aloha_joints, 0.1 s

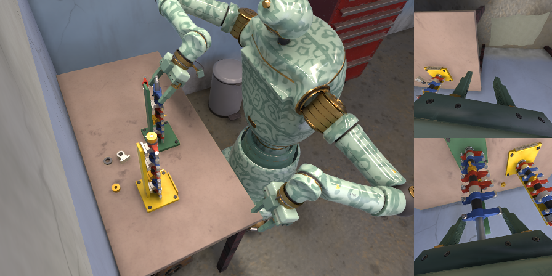R joints 124 34 -92 128 100 -108 128, 526 -99 275, 67 2 -75, -2 100 1, 81. L joints 142 108 -117 138 109 -95 49, 404 402 174, 41 -9 -91, 21 98 0, 48. Torso joints 194. Base. Camera 759 621 1018, -32 -51 -80, -90 44 8
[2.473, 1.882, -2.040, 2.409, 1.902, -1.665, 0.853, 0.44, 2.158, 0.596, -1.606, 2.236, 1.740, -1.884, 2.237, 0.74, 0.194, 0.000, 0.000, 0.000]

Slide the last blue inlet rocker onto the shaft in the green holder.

[2.473, 1.882, -2.041, 2.408, 1.901, -1.664, 0.853, 0.44, 2.153, 0.595, -1.609, 2.238, 1.733, -1.882, 2.239, 0.65, 0.194, 0.000, 0.000, 0.000]
